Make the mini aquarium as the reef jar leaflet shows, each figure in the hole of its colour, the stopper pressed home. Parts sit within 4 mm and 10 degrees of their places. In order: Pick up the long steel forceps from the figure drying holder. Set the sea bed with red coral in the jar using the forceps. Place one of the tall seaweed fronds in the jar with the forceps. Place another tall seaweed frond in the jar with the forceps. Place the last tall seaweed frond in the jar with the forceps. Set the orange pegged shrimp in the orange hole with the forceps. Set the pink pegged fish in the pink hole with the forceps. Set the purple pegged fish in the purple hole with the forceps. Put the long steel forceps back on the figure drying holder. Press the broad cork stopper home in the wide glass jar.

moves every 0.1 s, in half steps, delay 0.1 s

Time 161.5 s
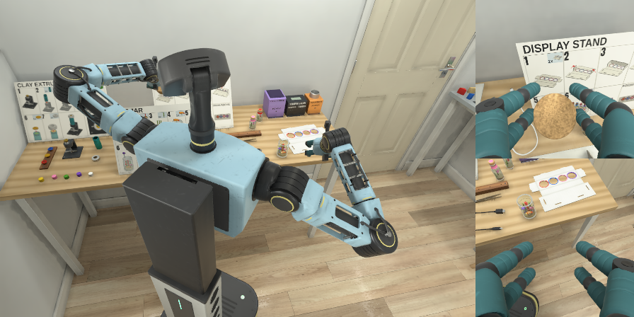C542 R582668459506576564600500491049t518467631i519533631m481533631r481467631e594655355 L412650553498565576600500503033t519525631i519475632m481469632r481532632e371598449

B502494498
B503492497
B504491496
B504491496
B504491496
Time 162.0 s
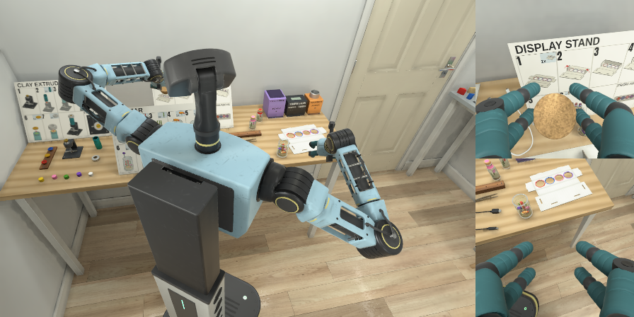C542 R587668458506576564600500490049t518467631i519533631m481533631r481467631e597655353 L417650553499565576600500502033t519525631i519475632m481469632r481532632e375598450

B504490496
B504490496
B504490497
B504491497
B503491497
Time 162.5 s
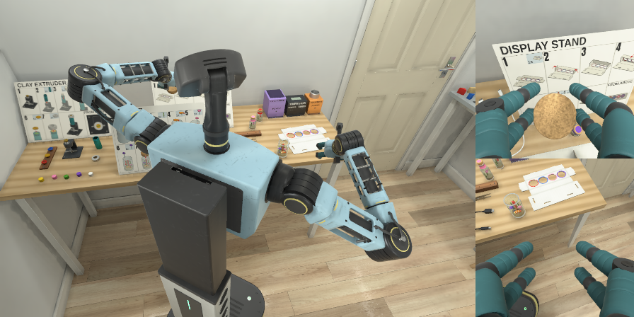C542 R592668456507576564599500489049t518467631i519533631m481533631r481467631e602655351 L424650554500565576600500501033t519525631i519475632m481469632r481532632e382598451

B503492497
B502494497
B502496498
B501497498
hold
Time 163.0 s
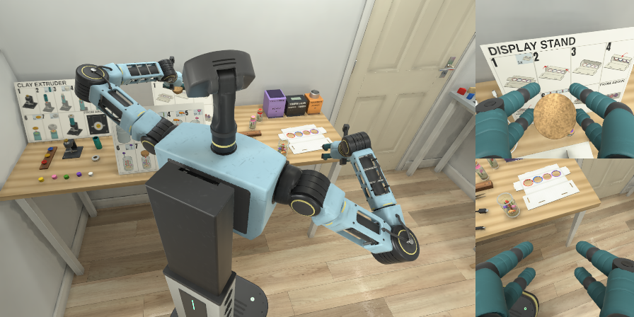C542 R598668454508576564599500488049t518467631i519533631m481533631r481467631e606655350 L430650554500565576600500500033t519525631i519475632m481469632r481532632e386598451

B501499500
B501498500
B501497499
B502495498
B503494497
